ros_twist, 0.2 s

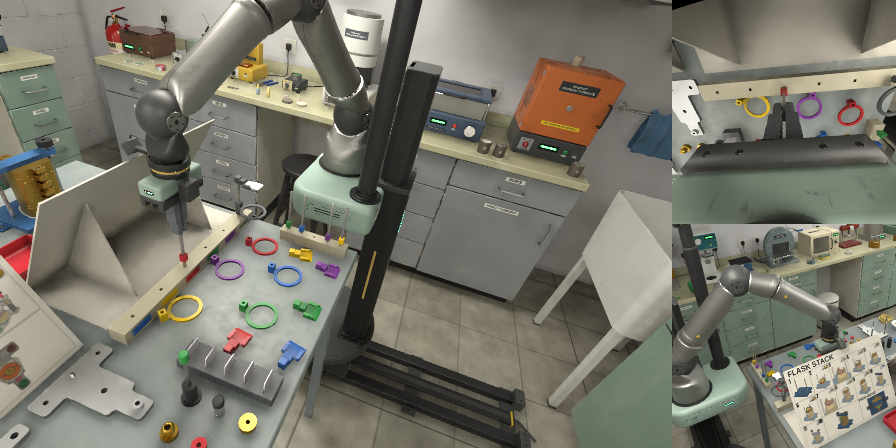R 225 537 140, 0 0 -100, 0 -100 0, 4. Base. Camera -189 986 591, 18 -79 -58, -94 -32 14

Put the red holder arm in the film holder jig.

twist: {linear: {x: 0.000, y: 0.001, z: -0.035}, angular: {x: 0.00, y: 0.00, z: 0.00}}
gripper: {position: 0.000}
cmd_vel: {linear: {x: 0.000, y: 0.000}, angular: {z: 0.00}}
